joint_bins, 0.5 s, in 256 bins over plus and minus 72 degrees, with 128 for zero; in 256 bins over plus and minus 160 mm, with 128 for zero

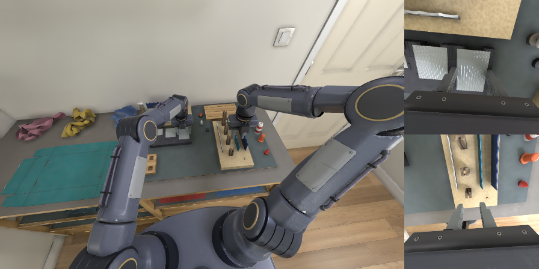R joints 33 21 36 107 -37 62 29, 423 -271 192, 0 0 -100, -13 -99 0, 32. L joints -22 80 -1 41 -19 68 24, 620 -38 45, 0 0 -100, -10 -99 0, 59. Torso joints 560. Base. Head -13 52. Camera 46 -18 746, 60 -14 -79, -22 -97 0

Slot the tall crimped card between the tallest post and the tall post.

131 137 133 118 138 131 112 37 128 128 128 128 128 128 128 132 128 128 128 128 128 128
